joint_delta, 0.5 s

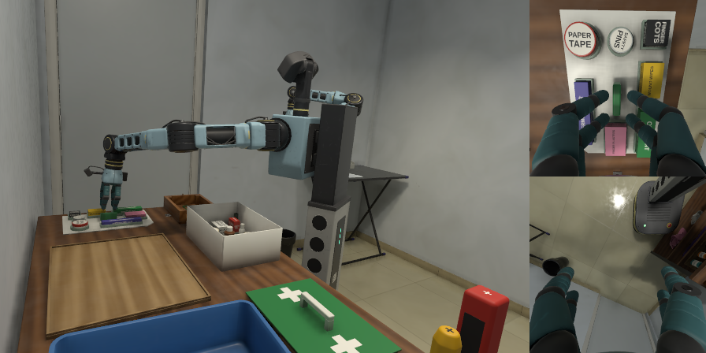R joints 45 133 -22 127 -48 94 104, 263 -394 328, 0 0 -100, 0 100 0, 112, tips 19 -66 131, 19 66 131, -19 66 131, -19 -66 131. L joints 84 55 -96 59 -94 76 -24, 565 473 64, 6 11 -99, 87 -49 0, 23, tips 19 20 131, 19 -19 131, -19 -19 131, -19 19 131. Torso joints 653. Base. Camera -466 1237 439, 46 -87 -19, -87 -48 8

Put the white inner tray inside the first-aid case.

L474497496494497467492501t500500500i500500500m500500500r500500500 B500500500
